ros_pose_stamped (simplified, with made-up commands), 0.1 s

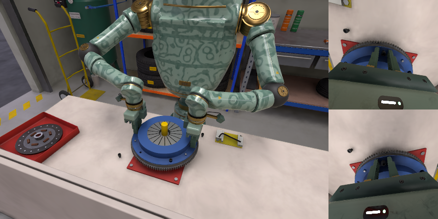R 394 -147 82, 0 0 -100, -100 1 0, 24. L 395 108 83, 0 1 -100, 100 -3 0, 24. Base. Camera 922 168 642, -75 -27 -60, -33 94 -1
right_pose: {position: {x: 0.3943, y: -0.1467, z: 0.0820}, orientation: {x: -0.704, y: 0.710, z: -0.002, w: 0.001}}
right_gripper: {position: 0.0240}
left_pose: {position: {x: 0.3946, y: 0.1079, z: 0.0828}, orientation: {x: -0.717, y: -0.697, z: -0.006, w: 0.003}}
left_gripper: {position: 0.0243}
base: {forward: 0.0000, left: 0.0000, turn_left: 0.000}

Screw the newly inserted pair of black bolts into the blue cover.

right_pose: {position: {x: 0.3941, y: -0.1537, z: 0.0836}, orientation: {x: -0.679, y: 0.734, z: -0.002, w: 0.000}}
left_pose: {position: {x: 0.3946, y: 0.1149, z: 0.0833}, orientation: {x: -0.689, y: -0.725, z: -0.006, w: 0.003}}
base: {forward: 0.0000, left: -0.0001, turn_left: 0.000}
